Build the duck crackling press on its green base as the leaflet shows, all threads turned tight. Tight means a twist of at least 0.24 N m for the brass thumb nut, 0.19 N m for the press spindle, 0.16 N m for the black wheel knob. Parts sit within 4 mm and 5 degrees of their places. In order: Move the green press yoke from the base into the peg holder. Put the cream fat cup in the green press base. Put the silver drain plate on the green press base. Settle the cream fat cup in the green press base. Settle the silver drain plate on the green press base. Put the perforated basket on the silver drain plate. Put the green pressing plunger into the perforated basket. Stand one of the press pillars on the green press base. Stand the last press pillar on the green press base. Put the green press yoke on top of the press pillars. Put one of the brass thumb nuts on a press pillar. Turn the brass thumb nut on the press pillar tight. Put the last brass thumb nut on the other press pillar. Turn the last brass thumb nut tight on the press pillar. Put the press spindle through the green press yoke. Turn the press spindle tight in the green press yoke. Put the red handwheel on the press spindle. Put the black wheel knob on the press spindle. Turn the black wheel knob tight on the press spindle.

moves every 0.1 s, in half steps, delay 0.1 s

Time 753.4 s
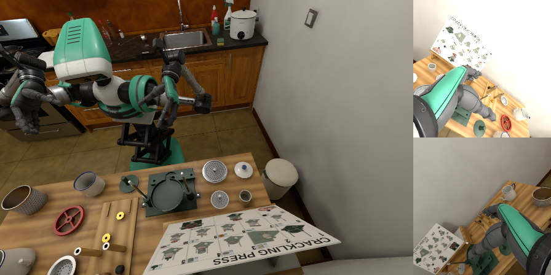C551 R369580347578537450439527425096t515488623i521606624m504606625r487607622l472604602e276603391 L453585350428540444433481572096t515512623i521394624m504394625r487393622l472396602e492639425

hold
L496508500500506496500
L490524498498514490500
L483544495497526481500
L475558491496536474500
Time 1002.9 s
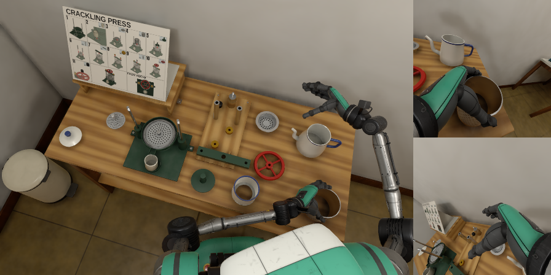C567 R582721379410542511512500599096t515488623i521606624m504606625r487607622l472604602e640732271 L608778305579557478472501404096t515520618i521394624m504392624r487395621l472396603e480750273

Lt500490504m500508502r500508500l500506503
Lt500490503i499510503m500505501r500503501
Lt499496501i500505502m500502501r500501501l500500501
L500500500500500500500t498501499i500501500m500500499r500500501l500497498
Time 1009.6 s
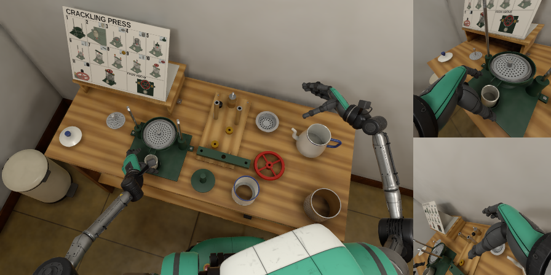C567 R582721378410542511512500599096t515488623i521606624m504606625r487607622l472604602e640731271 L439779346533588534569502428096t516512623i524396625m506393626r490460567l479461563e408702241

L508522506t499487501i500511500m500512499e504514514
L512532508t500487501i500510500m500512500
L510532510t500495501i500499500m500502501r500500499
L508528506t501482500i499507501m500509500r500500497l500499498
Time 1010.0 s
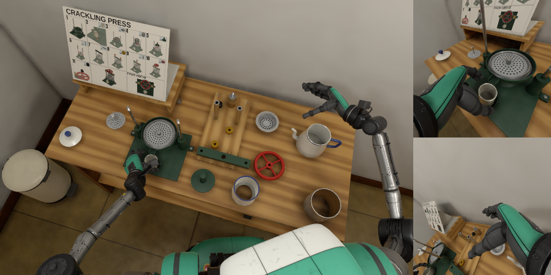C567 R582721378410542511512500599096t515488623i521606624m504606625r487607622l472604602e640732271 L440784347533588534569502428076t515498625i524408626m506407625r490460566l479461560e409704243

L504520504t500499500i500500499m500501500r499500500l500499500
Lt500486499i500508500m500509499r500500499l500499499
Lt500507499i500499499m501499500r500500501l500500501
Lt500506499i500499500r500500501
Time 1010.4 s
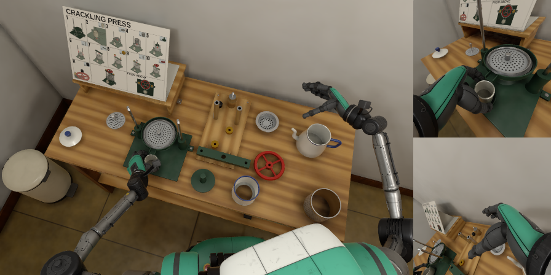C567 R582721378410542511512500599096t515488623i521606624m504606625r487607622l472604602e640732271 L441788348533588534569502428061t515488625i524412626m506412625r490460565l478460559e410708244

hold
L500500500t500497500i500503500m500504500
Lt500489500i500510500m500510500
Lt500487500i500512500m500512500
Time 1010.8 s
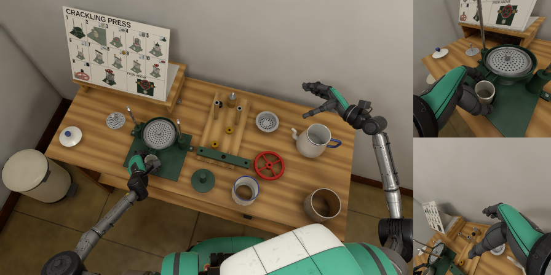C567 R582721378410542511512500599096t515488623i521606624m504606625r487607622l472604602e640732271 L441788348533588534569502428066t515493624i523412625m507412625r490460566l478461559e410708244

Lt500489500i500512500m500512500
Lt499500500i500501500m500501500
Lt500493499i500502499m500502499r500500499l501500499
Lt501484497i499505499m499505498r500500497l501500497
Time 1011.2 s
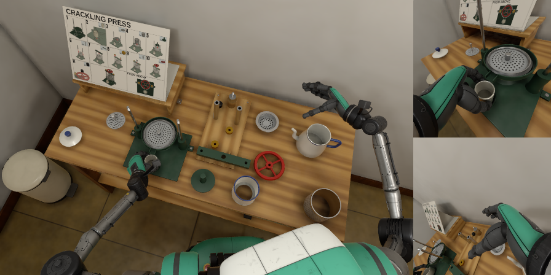C567 R582721379410542511512500599096t515488623i521606624m504606625r487607622l472604602e640732271 L441788348533588534569502428050t515486625i524421626m507421626r490460566l478461559e410708244

Lt502480497i499508499m499509498
Lt502482497r500500497
Lt502481497i499512499m500512498r500500497l501500498
Ll501499498
Lr500500497l500500498
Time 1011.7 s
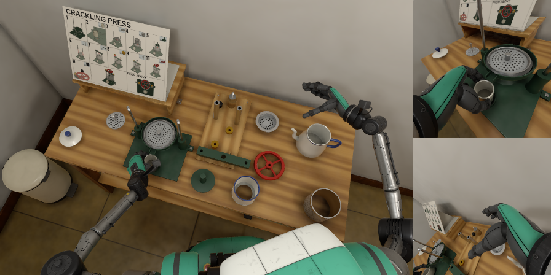C567 R582721378410542511512500599096t515488623i521606624m504606625r487607622l472604602e640732271 L441788348533588534569502428046t515483624i523422625m506422625r490460562l479461556e410708244

Lt501479496m500510497r500500497l500500498
hold
L500498498502500498500i500510499r500499497l500499498
L500496498506500496500
L498494498510500492500
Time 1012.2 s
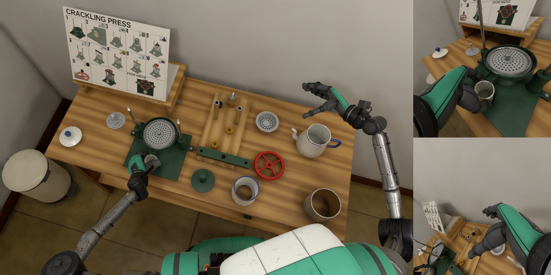C567 R582721379410542511512500599096t515488623i521606624m504606625r487607622l472604602e640732271 L441788348534588535569502428046t515484624i523422626m506422625r490460558l479460553e410708244

L498496498510500490500i499510498r500499499l500499499
L500500498510500490500
L502504498510500492500
L500508498r499499499l500499499
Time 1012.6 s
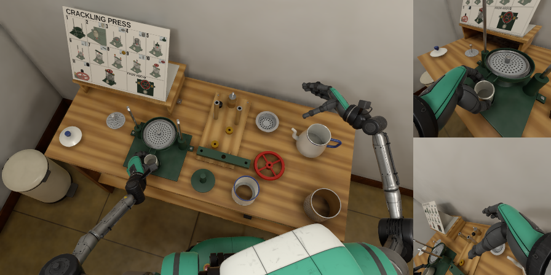C567 R582721378410542511512500599096t515488623i521606624m504606625r487607622l472604602e640732271 L441787348539583541569503428046t515484624i524423625m506422625r490459557l478459552e410707242

L500510498
L502508500
hold
hold
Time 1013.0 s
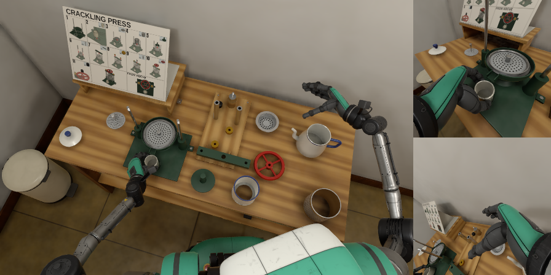C567 R582721378410542511512500599096t515488623i521606624m504606625r487607622l472604602e640732271 L442789348540581543569504428046t515484624i524423625m506422625r490458556l478458551e410708242

L500502500
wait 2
Lt501489498i499505499m500505499
Lt500501500i500500501m500501500
Li500499500m500499500
Lt500501500i500499500m500498500
Lt500501500i500498500m500498500
Lt500502500i500497500m500497500
